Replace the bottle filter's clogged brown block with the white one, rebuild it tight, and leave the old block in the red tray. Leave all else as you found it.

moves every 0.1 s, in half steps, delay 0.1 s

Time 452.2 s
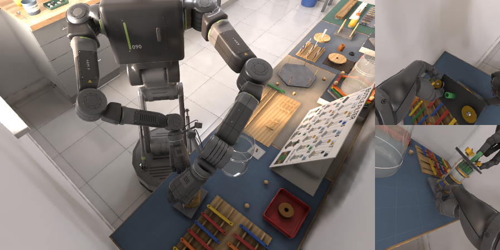C553 R492721357505598481523480405000t532578595i529610621m506540564r490537559l478537554e413643382 L492682319500600500579500562025t515473624i524433625m506433625r490457556l478458550e554624397

Ri499491502 L496498501500422500500i500498500m500499500r500501502l500501501e510488503
L498496499500422500500t500501500r500503503l501502505
L498498499500414500500t500501500r500502506l500502504
Ri499490503 L498498499500408500500t500501500r500501504l501502506
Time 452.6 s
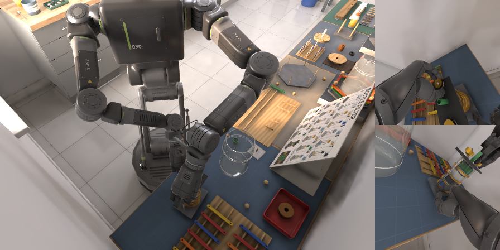C553 R492721357505598481523480405000t532578595i529610621m506540564r490537559l478537554e413644382 L491682319500600500536500593028t515474624i524431625m506431625r490459558l478460553e554622397

Ri499489503 L498498499498400499500
L498498501498394499500r500500502l501501504e436508468
Ri499489504 L498496499500392500500r500500502l500500502
L498496499500388500500r500500502
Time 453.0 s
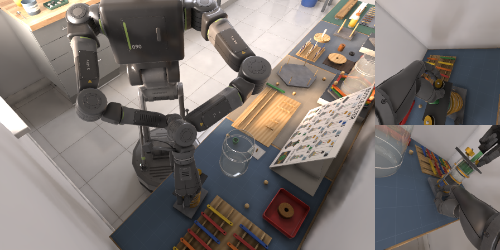C553 R492721357505598481523480405000t532578595i529609621m506540564r490537559l478537554e413643382 L491682319499600499460500592029t515475624i524431625m506431625r490460563l479461558e543624392

L498498501500388500500r500500502l500500501e395508465
Ri499491503 L498498501501390498500r500500502
L499498504502420499500r500500502
L498500506502460499500
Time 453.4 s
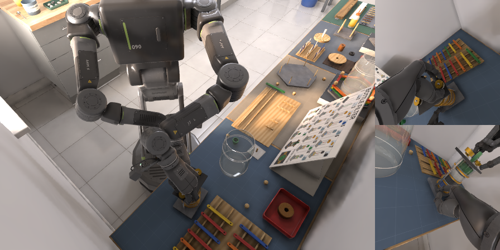C553 R492721357505598481523480405000t532578595i529609621m506540564r490537559l478537554e413644382 L491682318500600499413500548029t515475624i524431625m506431625r490460565l478461559e524626386

hold
Ri498491503 L501498502
Ri498492503
hold
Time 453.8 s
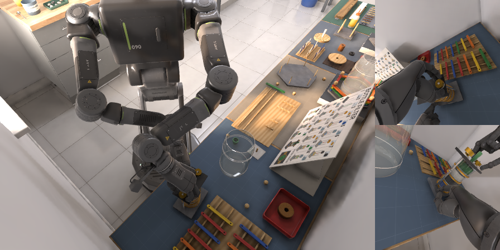C553 R492721357505598481523480405000t532578595i529609621m506540564r490537559l478537554e413644382 L491682319500600500408500540029t515475624i524431625m506431625r490460566l479461559e522626386

hold
Ri499491503 Lt500496500i500504500m500504500
L500498500
L502498501500502500500i500504500
L502498501500504500500t500501500i499500500m500499500
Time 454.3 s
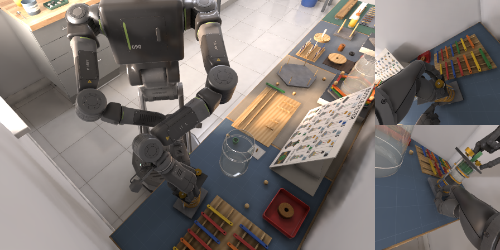C553 R492721357505598481523480405000t532578595i528610622m506540564r490537559l478537554e413644382 L491682319500600500409500540022t515472624i524435625m506435625r490460566l479461559e522626386

L502498501500532500500t501496499i500502500m500501500
L502500501500570500500t501490498i499504499m500503499r500500497l501500498
Ri499491503 L503500503500600500500t501488497i500506498m500505498e603488524
L503498505500608500500t500487496i499506498m500505498r500500497l501499497
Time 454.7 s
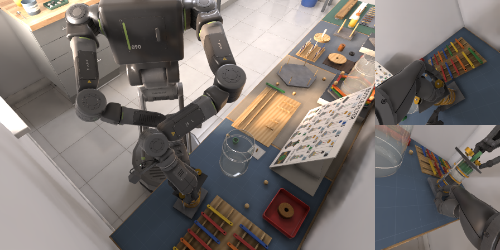C553 R492721357505598481523480405000t532578595i529610622m506540564r490537559l478537554e413644382 L491682318500600500432500573020t516470624i523436625m506435624r490460564l479461558e534625389

L501498502500610500500t500486496i499506498m500505498r500500497l501500497
L499498502500610500500t499486496i499507498m500506498e585490538
L499498502499606502500t499487496i499508498r500500497l500500498
Ri500491502 L499498502501600502500t499486496r500500497l500500498e551484526
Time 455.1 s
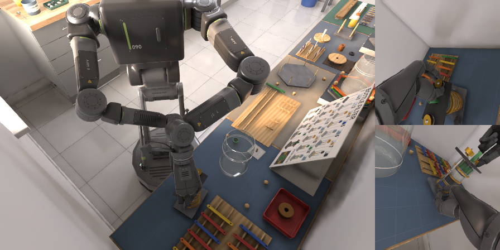C553 R492721357505598481523480405000t532578595i528610622m506540564r490537559l478537554e413644382 L492682319500600500500500600018t517469624i524435625m506435624r490460561l479461555e551623395

L499498502499594502500l500500498e533478515
L498498501500584500500t499487496i499509498m500507498r500499497l500499498
L498498501500578500500
L498498501499576502500
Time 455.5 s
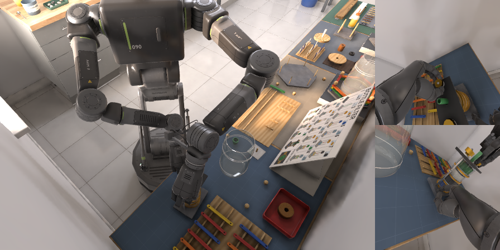C553 R492721357505598481523480405000t532578595i529610621m506540564r490537559l478537554e413644382 L492682319501600500556499583018t516469624i524436625m507435625r490459557l479460553e555620397

Ri499490503 L498498501499576502500t498492498i499505499m500505499r500499499l500499499
L498498501500576500500
L498498501500582500500i499505498l500499499
Ri499490504 L498500501500592500500r499499499l500499499
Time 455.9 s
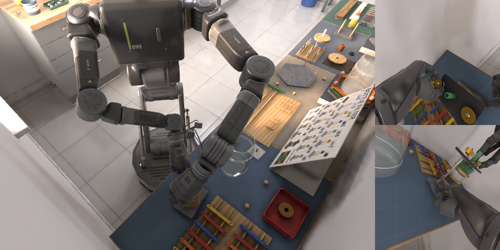C553 R492721357505598481523480405000t532578595i529609621m506540564r490537559l478537554e413644382 L492682318500600500590500544019t515470624i524436625m507435625r490458557l478459552e549626395

Ri500491504 L497498503498582499500t500491497
Ri499490504 L497498503498548499500t500490497
Ri500491503 Lt500487496i499505499m499505498
Lt501485496m499506498r500499500
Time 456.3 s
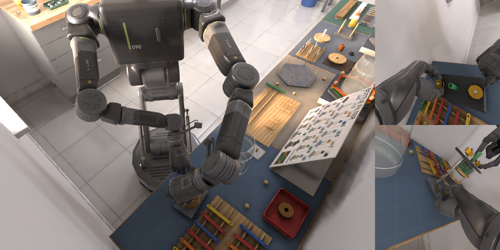C553 R492721357505598481523480405000t532578595i529609622m506540564r490537559l478537554e413644382 L492682319499600500600501508019t515470624i524437625m506436625r490458556l478458551e538626390

Lt501484495i499506498m500506497
Lt501488497i499505499m500505498
Lt500496499i500502499m500502499
L498498501500494500500t500501500i500499500m500500501r500501500
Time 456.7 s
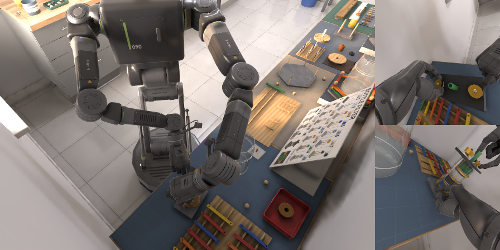C553 R492721357505598481523480405000t532578595i529609622m506540564r490537559l478537554e413644382 L492682319500600500600500508019t515470624i524437625m506436625r490457556l478458551e538626390

Ri499492502 L499498502500464500500t500502500i500499500m500499500
L499498502500430500500t500502500i500498500m500498500
L499498502500414500500t500502500i500497500m500497500
L499498502499414502500
